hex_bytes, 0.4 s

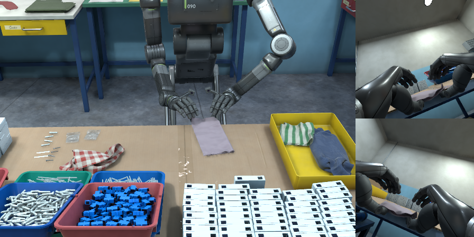R 59 786 1250, 48 38 -79, 1 -91 -42, 41, tips 15 19 124, 21 75 125, 4 75 125, -12 74 122, -28 75 109. L 129 782 1264, -45 37 -82, -2 91 42, 47, tips 15 -16 125, 21 -78 126, 4 -77 125, -12 -77 121, -28 -80 109. Base. Camera 808, -1 53 85, 100 1 0

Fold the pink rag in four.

7F77E580080480D7FC8D47FE8377F98007EE80A80D8077FD8007C48007FF7CA8007F98198088008008008D48017CB7F480081E7FA80080C7FA7FF8418007FF843800800800800
